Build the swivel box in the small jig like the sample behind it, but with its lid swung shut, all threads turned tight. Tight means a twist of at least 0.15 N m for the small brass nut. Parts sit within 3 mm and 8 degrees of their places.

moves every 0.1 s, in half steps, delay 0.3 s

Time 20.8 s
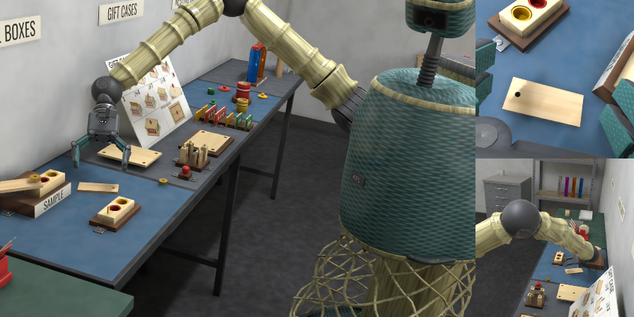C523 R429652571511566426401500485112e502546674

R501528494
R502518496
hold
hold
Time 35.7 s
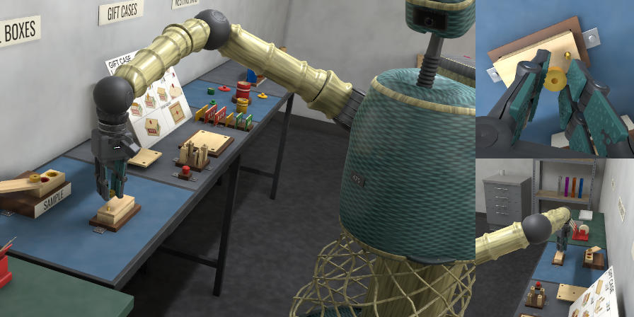C523 R443649533501600500422501438022e489569641

R500500500500424500500
R500500500500426500500
R500498500500454500500
hold
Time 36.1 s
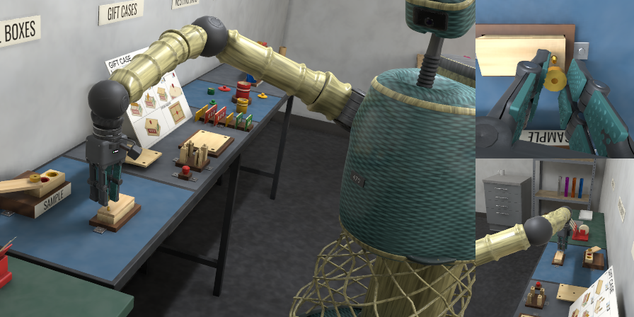C523 R442649530500600500458500409022e488573640

hold
R500500500500500500500
hold
R504502500
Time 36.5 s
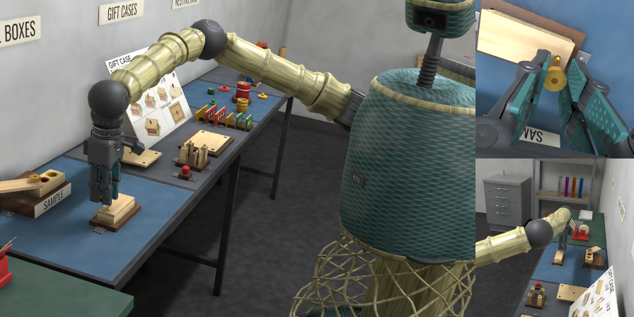C523 R442649530500600500477500403022e487574640

R514508497
R521514494
R515510495
R506504499
hold
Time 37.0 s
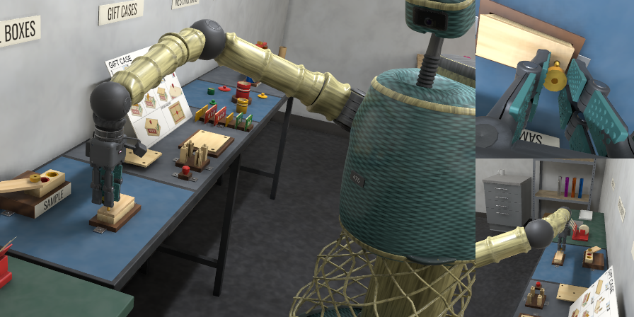C523 R444651530500600500477500403022e487574641

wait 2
R500502500
R500506500
R500508500
R500508500
R502508500
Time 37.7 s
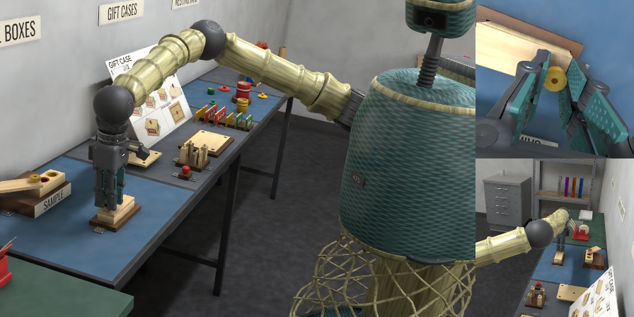C523 R445652530500600500477500403022e487574641

R502506500
R500500500
hold
hold
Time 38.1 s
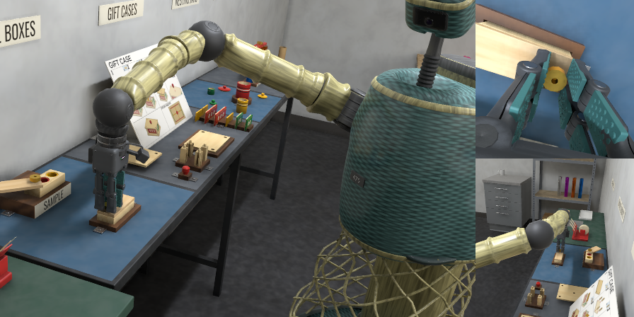C523 R445653530500600500477500403022e487575641

hold
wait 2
R500500498500542500500
R500500498500586500500
R502500500500600500500
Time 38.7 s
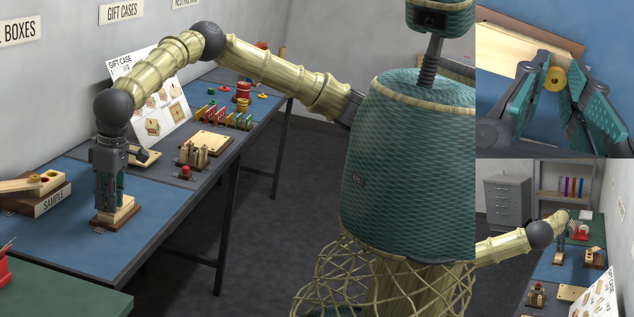C523 R445653530500600500477500403022e487575641

R502500500500600500500
R500500500500600500500
R500500500500600500500
R502500500500600500500
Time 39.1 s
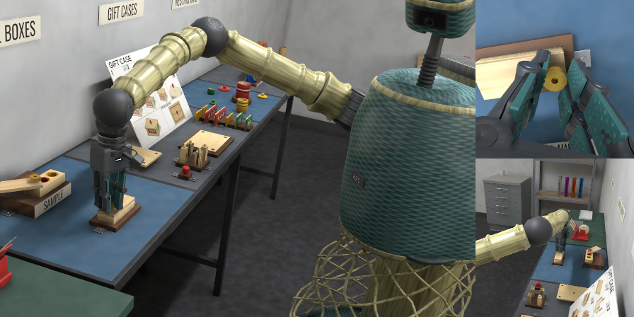C523 R445653530500600500425500433022e488572639

R502500500500600500500
R500500500500600500500e516468483
R500500500500600500500
R500500500500602500500
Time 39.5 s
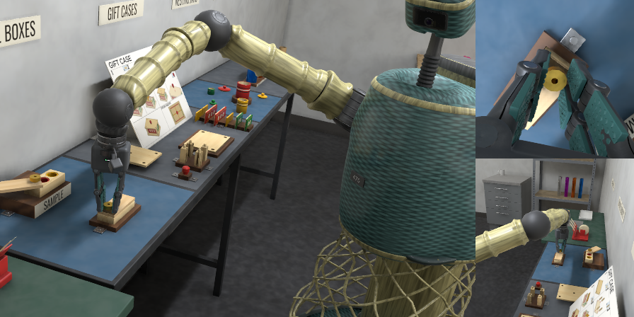C523 R445653530500600500401500513022e491565637

R500500500500602500500
R500500500502600500500
R502500500502600500500e523466474
R500500500500600500500
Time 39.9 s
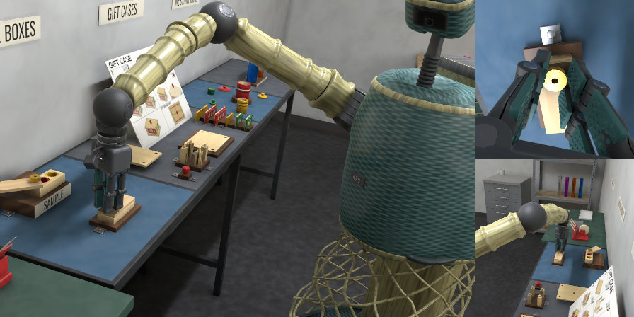C523 R445653530500600499431501573022e493560634

R500500500500600500500
R500500500502600500500
R500500500502600500500e529464467
R500500500500600502500
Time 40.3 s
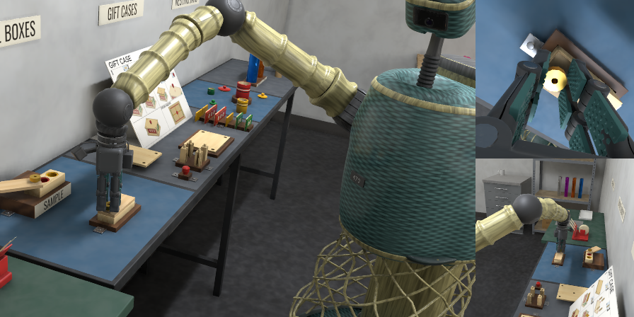C523 R445653530500600500511500599022e499552628

R500500500502600502500
R500500500502600500500
R500500500500594500510
R500500500500552500500
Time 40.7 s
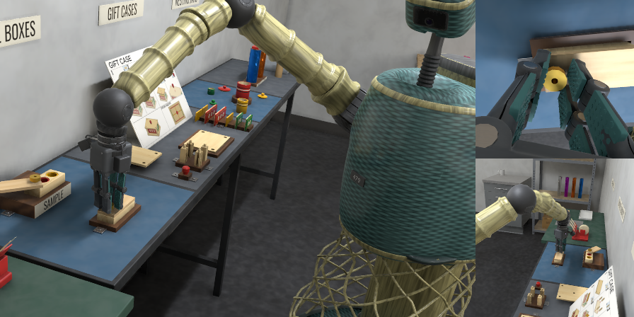C523 R445653530500600500570500571022e504546622

R502500500502502500500e493508509
R500500500502452500500e473526534
R500500500500414500500
R500500500500398500500
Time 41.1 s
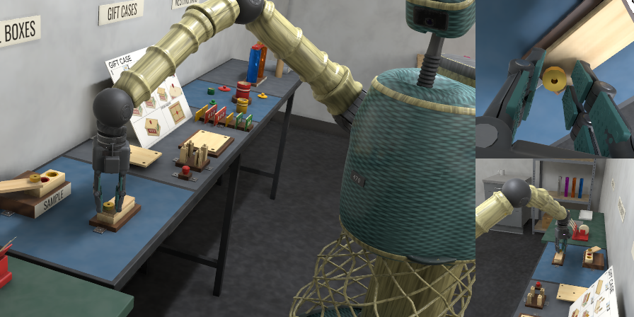C523 R445653530500600500595500530032e508542617

R502500498500394500500
R500500498500394500500
R500500500500396498500
R500500500500396498500e480530524
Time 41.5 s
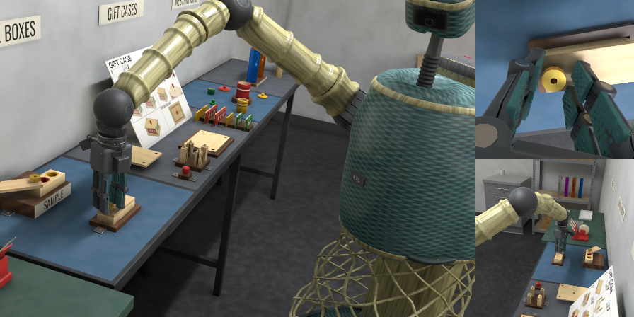C523 R445653530500600500552500586032e500550626

R502500500500396500500
R502498498498396500500
R500500500500396500500
R498500500500396500500
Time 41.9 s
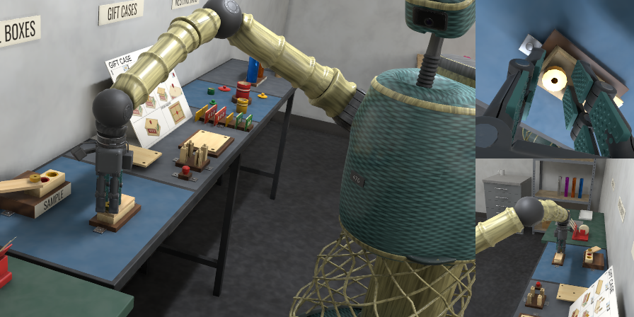C523 R445653530500600500475500597032e495557631

R502500498500396500500
R500500500500396500500
R500500500500396500500
R500500500500396500500
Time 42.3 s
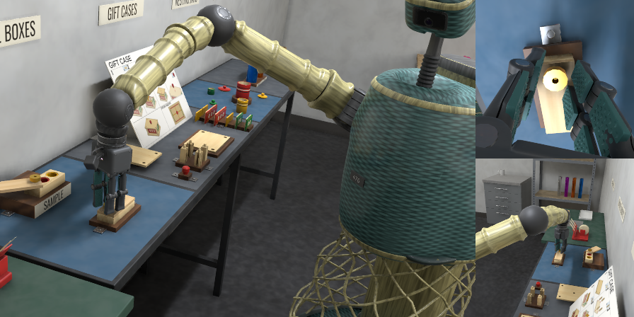C523 R445653530500600500418500558032e492562635

R502500500500396498500
R502500498500394498500
R500500498500394500500e491522505
R500500500500396500500
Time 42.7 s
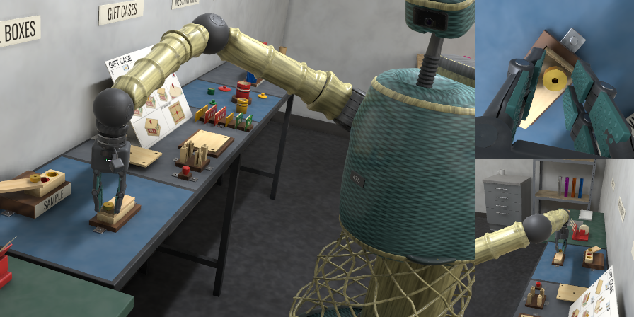C523 R445653530500600500404500472032e488571639

R502498500500396500500
R502500500500396500500
R500500500500404500500
R500500498500440500500
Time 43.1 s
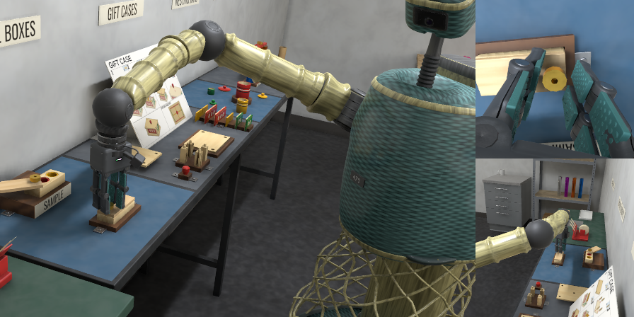C523 R445653530500600500454500411032e486576641

hold
hold
R502500500500500500500
hold
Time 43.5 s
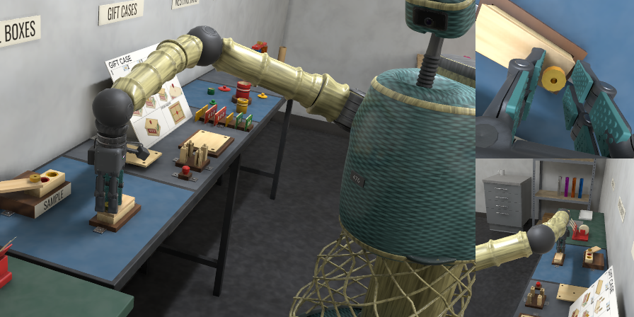C523 R445653530500600500499500400032e485579642

hold
R500498502
R500496502500502500481
R500498502500506500500
R500500500500516500500e504486496
R500500500500552500500e511468491
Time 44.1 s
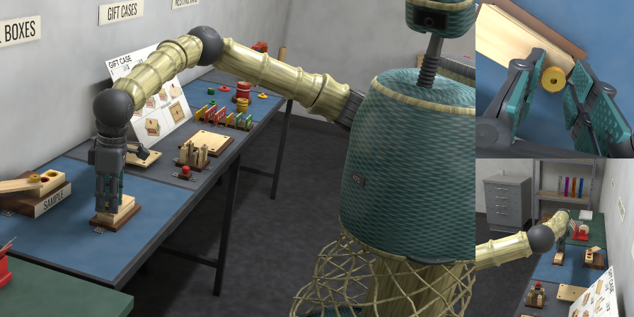C523 R445653530500600500499500400032e485579642

R500500500500586500500
R502500500500600500500
R500500500500604500500
R500500500502604500500
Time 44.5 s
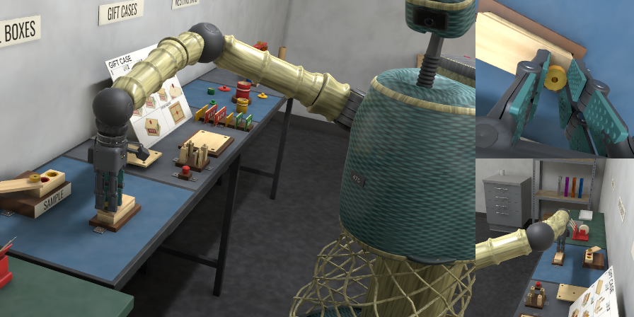C523 R445653530500600500470500404021e487574641

R500500500500604500500
R500500500500604500500
R500500500500604500500
R502500500500604500500
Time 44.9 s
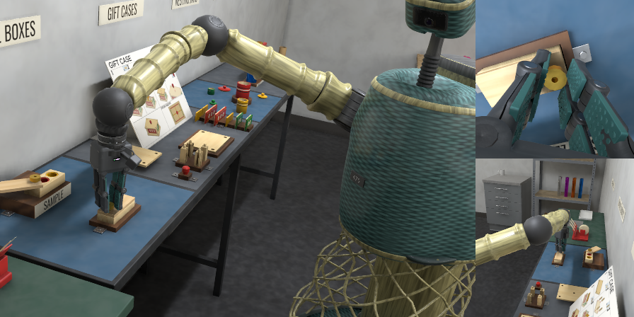C523 R445653530500600500416500445021e489570639

R502500500502604500500e518466482
R500500500502606500500
R500500500500608500500
R500500500500608500500
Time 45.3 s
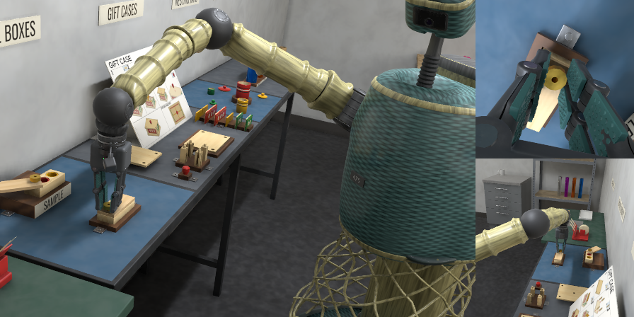C523 R445653530500600499402500521021e491564637

R500500500500608500500e523464472
R500500500502610500500
R500500500502610500500
R500500500500608500500
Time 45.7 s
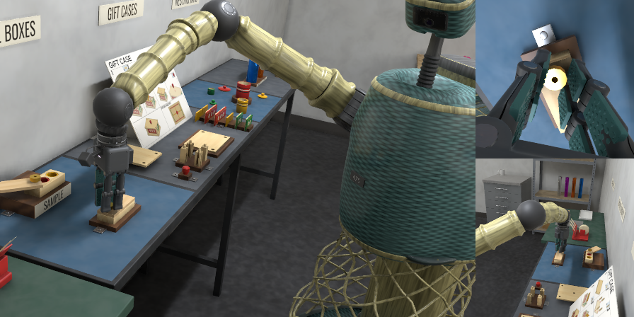C523 R445653530500600500449500586021e495557632

R500500500500608502500
R500500500502610500500e534462459
R500500500502610500500
R500500500502580500511
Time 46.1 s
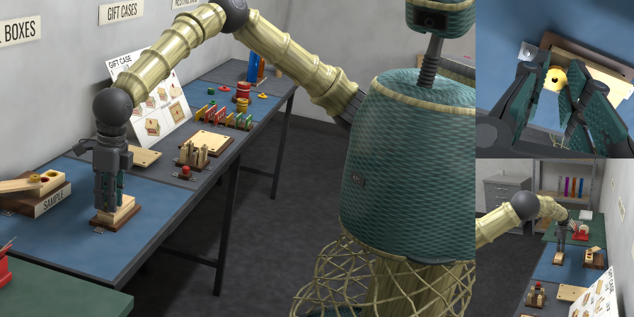C523 R445653530501600499530501596021e500550626

R500500500502530500500e504498496
R500500500500476500500e479520526
R500500500500430500500
R500500500500404500500
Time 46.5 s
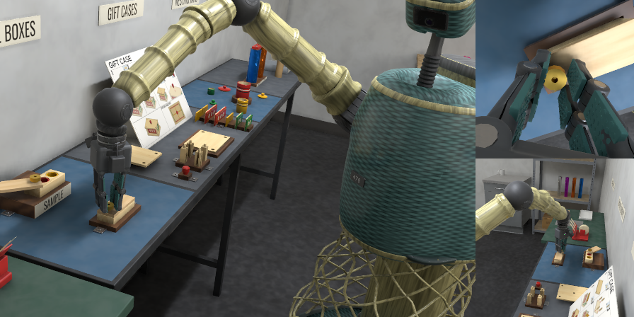C523 R445653530500600500588500548032e506543619

R502500498500396500500
R502500500500396500500
R500500502500396500500
R500500500500396500500
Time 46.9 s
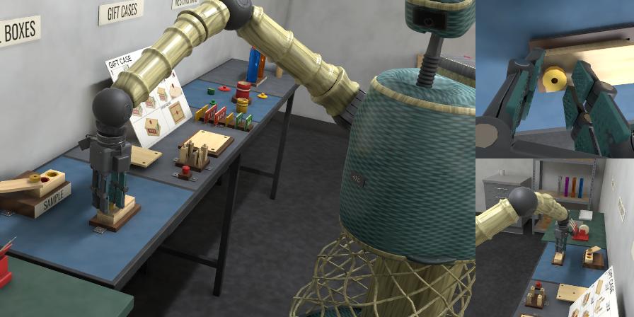C523 R445653530500600500558500581032e501549625

R500500498500396500500
R502500498500396500500
R500500500500396500500
R502500500500396498500
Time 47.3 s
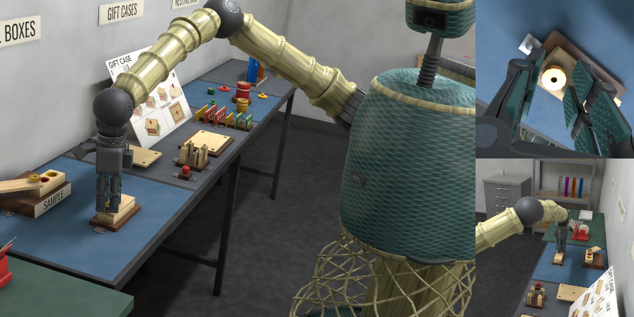C523 R445653530500600500482500598032e496556631

R500500500500398498500
R500500500500398500500e489524513
R502500498498396500500
R502500498500396500500
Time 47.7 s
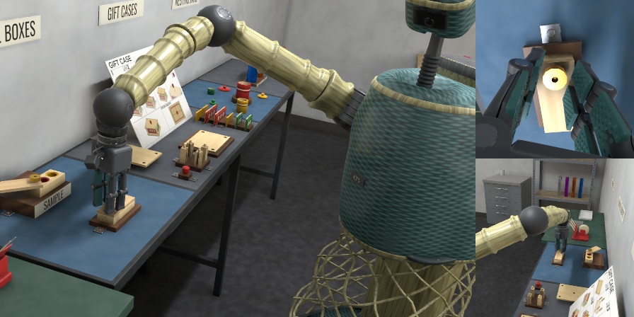C523 R445653530500600500412500548032e491565637

R500502500500396500500
R500500500500396500500
R500500500500396500500
R500498500500396500500
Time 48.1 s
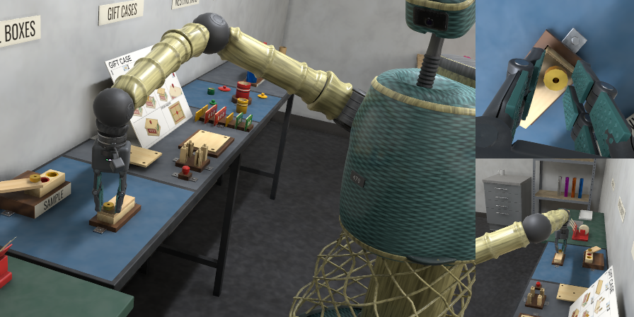C523 R445653530500600500404500471032e488571639

R502500500500396500500
R502500500500396500500
R502500498500396500500
R500500498500420500500
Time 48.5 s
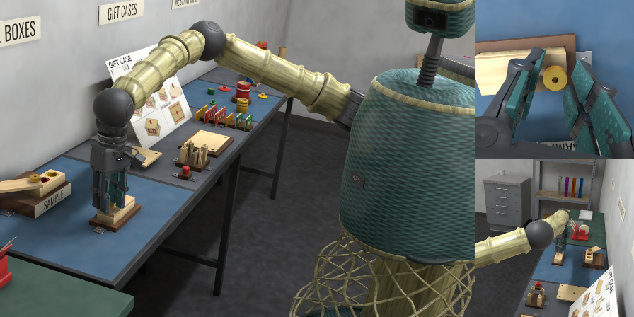C523 R445653530500600500446500416032e486576641

R500500500502464500500
R500498500500492500500
R500498500500500500500
hold
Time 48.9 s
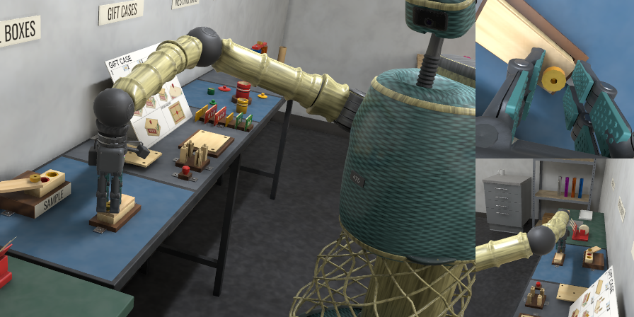C523 R445653530500600500515500401032e485580642

R500500500500504500480
R502500498500508500500
R502500500500532500500e511464489
R500500500500572500500e518448484
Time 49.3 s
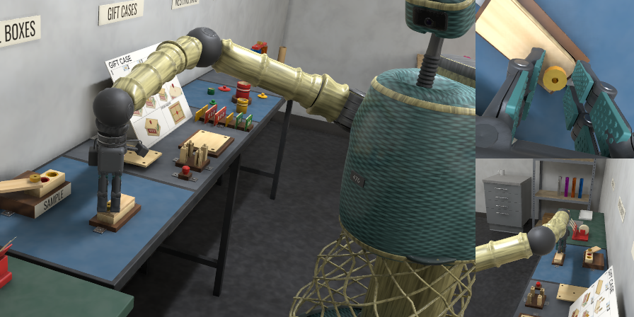C523 R445653530500600500519500402032e485580642

R500500500500598500500
R500500500500604500500
R500500502500604500500
R500500500500604500500
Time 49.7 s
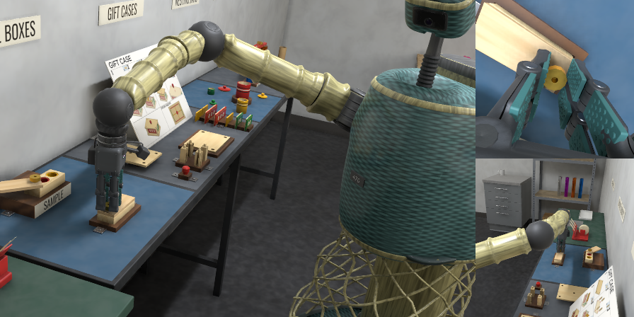C523 R445653530500600500480500402021e487573640

R500500500502604500500e514468483
R500500500502604500500
R500500500500604500500
R500500500500604500500
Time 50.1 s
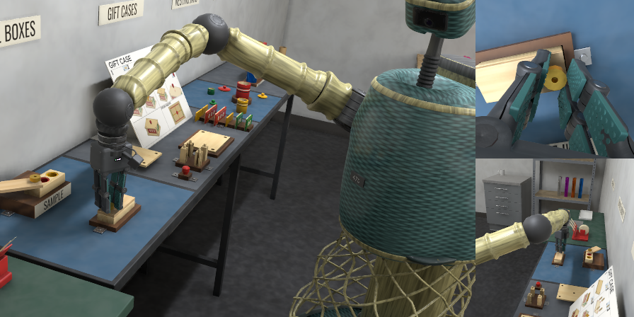C523 R445653530500600500416500446021e490567638

R500500500500602500500
R502500500500598500500
R502500500500594500500
R500500500502596500500
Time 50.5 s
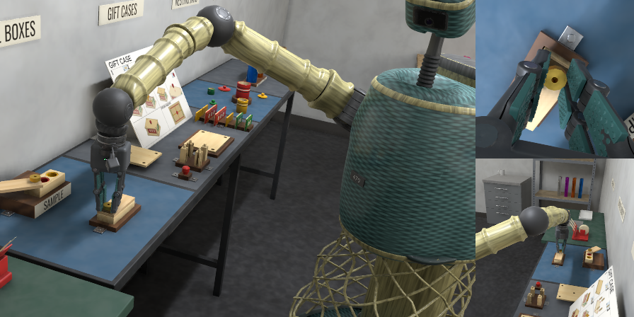C523 R445653530500600500401500512021e492562635

R500500500502602500500
R500500500500608500500
R500500500500608500500
R500500500502608500500
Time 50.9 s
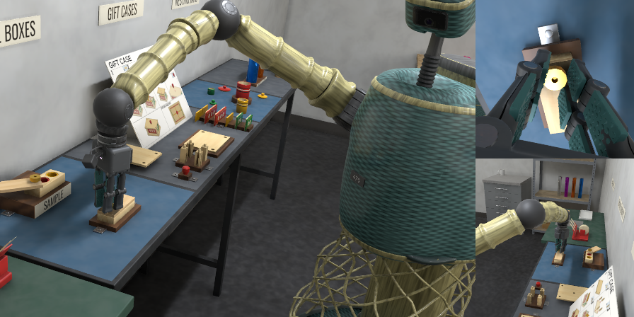C523 R445653530500600500443500582021e497555630

R500500500502610500500
R500500500502610500500
R500500500502608500500
R500500502502608502500e538466455
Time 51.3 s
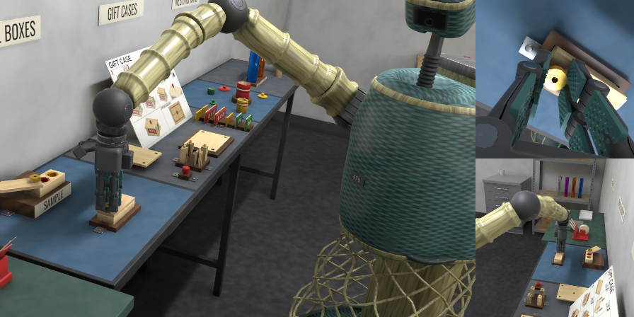C523 R445653530500600500512500599021e500550626

R500500502502608502511
R500500500502576500500
R500500500502526500500e505496494
R500500500500472500500e468526539
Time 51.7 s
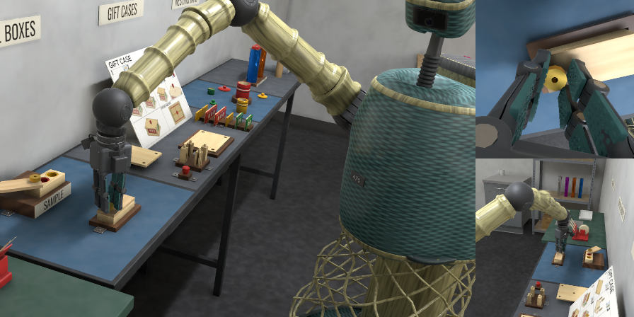C523 R445653530500600499582500558021e507543618

R502500500500426500500e448546563
R498502502500402500500
R500500498500396500500
R502498496500396500500
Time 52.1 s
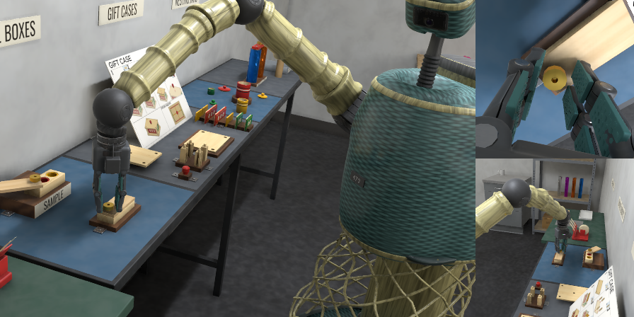C523 R445653530500600500593500537032e507543618

R500498500500398500500
R498500502500398500500
R502502500500396500500
R502500498500396500500
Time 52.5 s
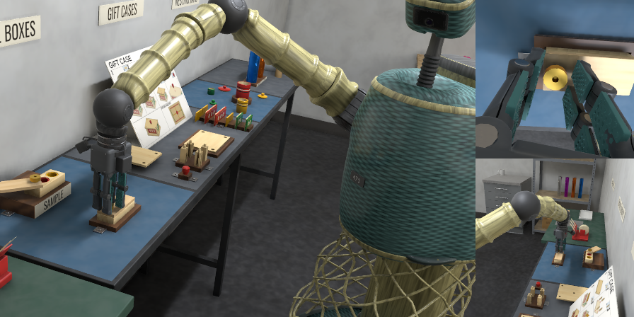C523 R445653530500600500532500595032e497554629

R500500500500398498500
R500500500500398498500
R502500500500396500500e487526515
R502498500498396500500
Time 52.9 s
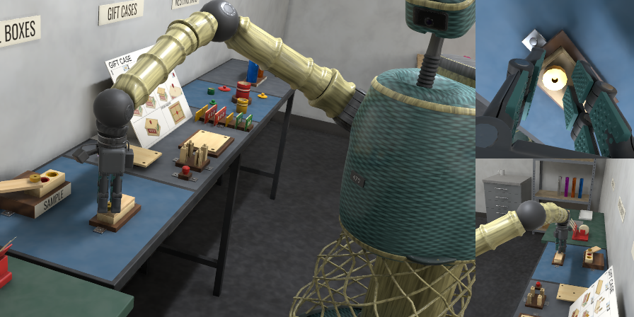C523 R445653530500600500455500589032e493561634

R500498498500398500500
R498500500500398500500
R500502498500396498500
R502500500500396500500
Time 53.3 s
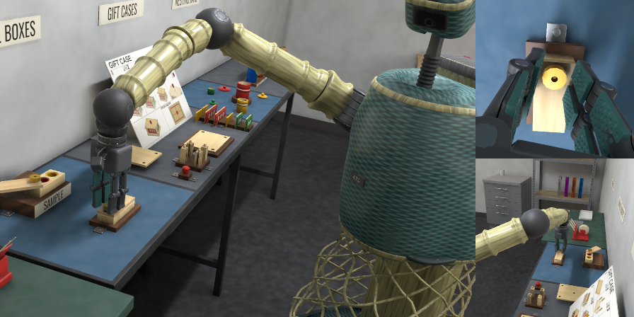C523 R445653530500600500408500540032e490566637

R502500500500398500500
R500498500500398500500
R500500500500396500500
R500500498500396500500
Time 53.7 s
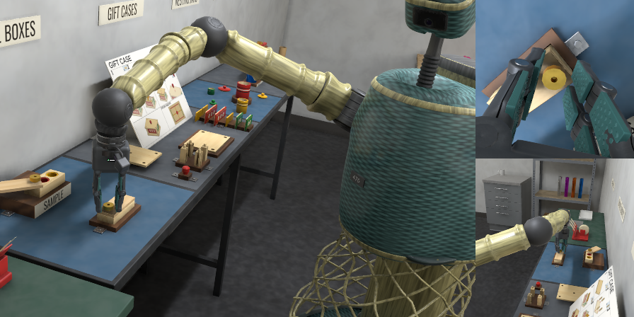C523 R445653530500600500407500463032e488572640

R500500498500398500500
R502500500500424500500
R502500500500466500500
hold
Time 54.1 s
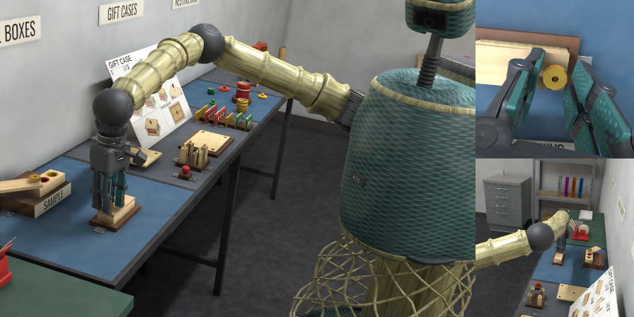C523 R445653530500600500461500408032e486578642

hold
R500498500500502500480
R500498500500506500500
R500500500500518500500
